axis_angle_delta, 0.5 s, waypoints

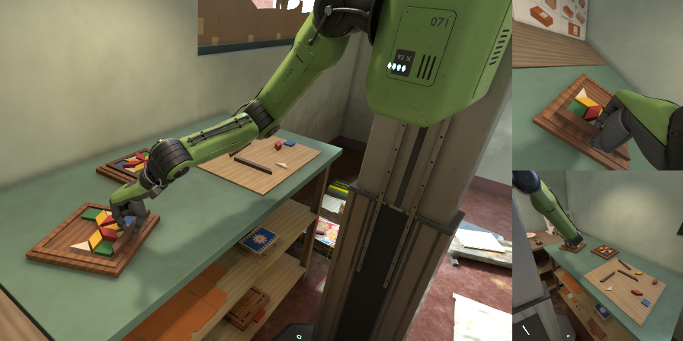R 416 -438 55, 0 0 -100, 54 -84 0, 5, tips 15 33 124, 15 61 126, 7 45 63, -11 42 56. Base. Camera 704 185 572, -67 -57 -47, -68 73 9

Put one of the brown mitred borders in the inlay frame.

position: 0.1 -0.2 -1.0; rotation: -0.97 0.15 0.21 0.1; gripper: 0.0; thumb: 0.1 0.8 -0.2; index: 0.1 -0.7 -0.2; middle: 0.0 -0.1 0.1; ring: 0.0 0.0 0.0
base: 0.0 0.0 0.0
